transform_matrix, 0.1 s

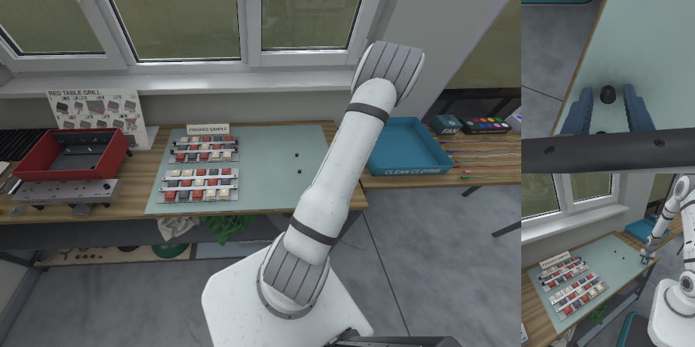R 282 -353 24, 0 0 -100, 100 9 0, 33. Base. Head -27 52. Camera -9 116 793, 55 -28 -79, -46 -89 0
matrix: -0.091 0.996 -0.005 0.282 0.996 0.091 0.003 -0.353 0.004 -0.005 -1.000 0.024; gripper: 0.033
base: 0.000 0.000 0.000
head: -0.473 0.908

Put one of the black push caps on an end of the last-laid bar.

matrix: -0.091 0.996 -0.005 0.281 0.996 0.091 0.003 -0.353 0.004 -0.004 -1.000 0.024; gripper: 0.010
